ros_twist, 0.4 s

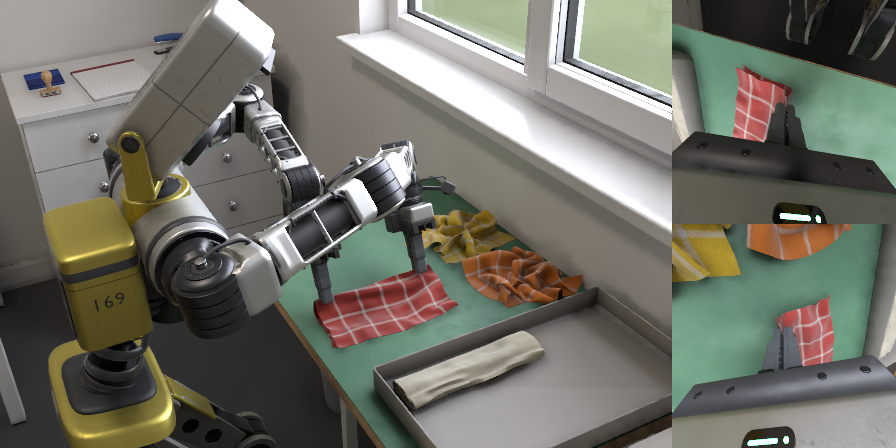R 503 3 42, 0 -38 -93, 0 -93 38, 2. L 307 5 41, 0 -38 -93, 1 93 -38, 2. Base. Camera -151 -1078 875, 35 79 -50, 90 -44 -5

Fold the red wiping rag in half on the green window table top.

right_twist: {linear: {x: 0.000, y: 0.039, z: -0.041}, angular: {x: -0.09, y: 0.00, z: 0.00}}
right_gripper: {position: 0.000}
left_twist: {linear: {x: 0.001, y: 0.039, z: -0.040}, angular: {x: -0.11, y: 0.00, z: 0.00}}
left_gripper: {position: 0.000}
cmd_vel: {linear: {x: 0.000, y: 0.000}, angular: {z: 0.000}}
